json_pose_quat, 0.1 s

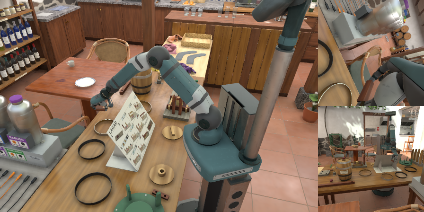R 526 -471 227, -12 -34 -93, 94 -33 0, 32, tips 15 14 124, 15 77 125, 7 44 63. Base. Camera 488 724 1049, -22 -79 -57, -96 26 0
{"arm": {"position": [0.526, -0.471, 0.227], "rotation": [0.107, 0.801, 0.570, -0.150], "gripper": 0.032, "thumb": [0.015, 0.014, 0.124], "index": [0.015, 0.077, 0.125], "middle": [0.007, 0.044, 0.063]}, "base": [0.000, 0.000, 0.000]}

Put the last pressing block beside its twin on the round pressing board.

{"arm": {"position": [0.482, -0.493, 0.254], "rotation": [0.102, 0.820, 0.541, -0.154], "gripper": 0.017, "thumb": [0.016, 0.033, 0.121], "index": [0.017, 0.058, 0.121]}, "base": [0.000, 0.000, 0.001]}
